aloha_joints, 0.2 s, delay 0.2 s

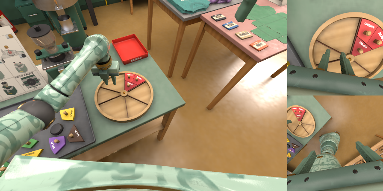R joints 134 46 -92 110 -103 132 -160, 362 -197 1285, 0 0 -100, 0 -100 0, 110. L joints 43 20 -35 85 85 -133 -96, 507 196 880, 1 -1 -100, 5 -100 1, 28. Torso joints 375. Base. Camera 122 5 1397, 53 4 -85, 8 -100 0
[0.743, 0.343, -0.607, 1.484, 1.484, -2.325, -1.680, 0.25, 2.347, 0.796, -1.603, 1.918, -1.791, 2.302, -2.789, 1.00, 0.375, 0.000, 0.000, 0.000]

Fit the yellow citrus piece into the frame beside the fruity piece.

[0.458, 0.649, -0.483, 1.884, 1.643, -2.348, -1.477, 0.25, 2.347, 0.796, -1.604, 1.919, -1.792, 2.302, -2.789, 1.00, 0.375, 0.000, 0.000, 0.000]
